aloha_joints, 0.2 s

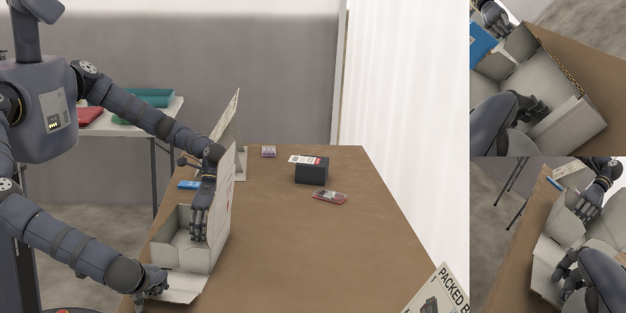R joints 59 47 -75 46 132 -82 -109, 542 -333 785, -1 24 -97, -7 97 24, 29, tips 15 17 107, 16 77 107, 6 44 74, -10 40 66, -21 39 60. L joints 53 23 -61 75 81 -68 -51, 548 37 799, 1 3 -100, -1 100 3, 96, tips 15 10 124, 21 -103 125, 4 -104 125, -12 -105 121, -27 -100 105. Torso joints 677. Base. Camera 1026 -1304 1516, -26 91 -33, 96 27 1
[0.923, 0.397, -1.067, 1.315, 1.412, -1.185, -0.894, 1.00, 0.015, 0.010, 0.124, 0.021, -0.103, 0.125, 0.004, -0.104, 0.125, -0.012, -0.105, 0.121, -0.027, -0.100, 0.105, 1.034, 0.817, -1.316, 0.806, 2.305, -1.423, -1.909, 0.30, 0.015, 0.017, 0.107, 0.016, 0.077, 0.107, 0.006, 0.044, 0.074, -0.010, 0.040, 0.066, -0.021, 0.039, 0.060, 0.677, 0.000, 0.000, 0.000]

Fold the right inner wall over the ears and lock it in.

[0.926, 0.387, -1.079, 1.298, 1.402, -1.192, -0.891, 1.00, 0.015, 0.010, 0.124, 0.021, -0.103, 0.125, 0.003, -0.108, 0.125, -0.012, -0.105, 0.121, -0.028, -0.103, 0.103, 1.053, 0.819, -1.371, 0.833, 2.343, -1.394, -1.897, 0.30, 0.016, 0.017, 0.107, 0.016, 0.077, 0.107, 0.006, 0.044, 0.074, -0.010, 0.040, 0.066, -0.021, 0.039, 0.060, 0.676, 0.000, 0.000, 0.000]
